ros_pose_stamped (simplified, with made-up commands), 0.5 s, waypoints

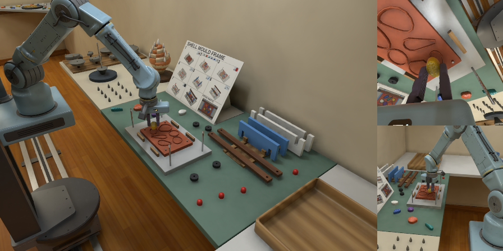R 410 -412 78, -1 -1 -100, -86 50 0, 24. Base. Camera 13 -1243 657, 48 68 -55, 82 -58 0
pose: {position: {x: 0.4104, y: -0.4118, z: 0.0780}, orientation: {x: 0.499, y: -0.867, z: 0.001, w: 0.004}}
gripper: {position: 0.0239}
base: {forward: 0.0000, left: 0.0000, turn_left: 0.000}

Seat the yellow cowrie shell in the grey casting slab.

pose: {position: {x: 0.4092, y: -0.4080, z: 0.0569}, orientation: {x: 0.488, y: -0.871, z: 0.023, w: 0.041}}
gripper: {position: 0.0000}
